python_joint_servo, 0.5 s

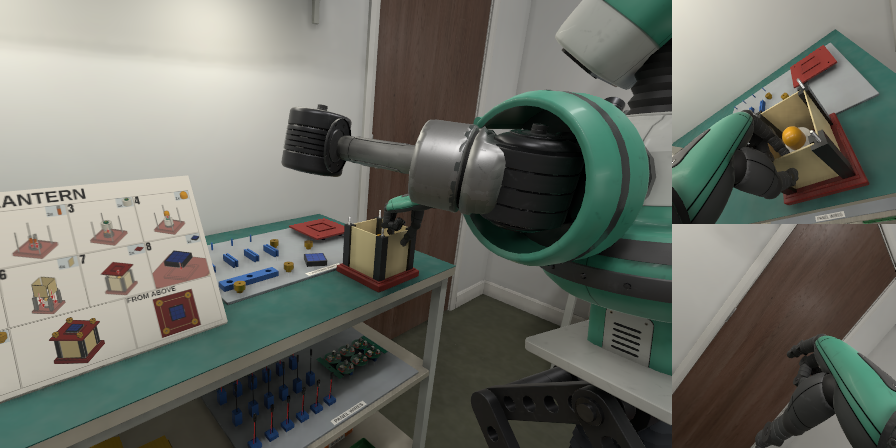R joints 67 95 -47 120 -133 35 -128, 567 -381 332, 64 -1 -77, 77 0 64, 72, tips 15 -12 123, 15 105 124, 6 44 77, -10 40 69, -22 38 66. L joints 104 38 -104 127 45 -99 118, 465 103 117, 16 5 -99, -87 -46 -17, 6, tips 15 -32 125, 15 -62 125, 7 -44 74, -10 -40 66, -21 -39 59. Torso joints 224. Base. Camera -250 591 416, 87 -39 -30, -40 -91 4
right.servo_j([1.173, 1.659, -0.822, 2.097, -2.327, 0.604, -2.227])
right.gripper.move(0.072)
right.move_thumb(0.015, -0.012, 0.123)
right.move_index(0.015, 0.105, 0.124)
right.move_middle(0.006, 0.044, 0.077)
right.move_ring(-0.010, 0.040, 0.069)
right.move_little(-0.022, 0.038, 0.066)
left.servo_j([1.817, 0.667, -1.820, 2.221, 0.782, -1.734, 2.054])
left.gripper.move(0.006)
left.move_thumb(0.015, -0.032, 0.125)
left.move_index(0.015, -0.062, 0.125)
left.move_middle(0.007, -0.044, 0.074)
left.move_ring(-0.010, -0.040, 0.066)
left.move_little(-0.021, -0.039, 0.059)
torso.move(0.224)
base.move(0.000, 0.000, 0.000)

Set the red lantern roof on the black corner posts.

right.move_thumb(0.015, -0.013, 0.123)
right.move_index(0.015, 0.106, 0.124)
right.move_middle(0.006, 0.044, 0.074)
right.move_ring(-0.010, 0.040, 0.066)
right.move_little(-0.021, 0.039, 0.062)
left.servo_j([1.837, 0.672, -1.791, 2.231, 0.815, -1.752, 2.036])
left.move_thumb(0.015, -0.032, 0.124)
left.move_little(-0.021, -0.039, 0.060)
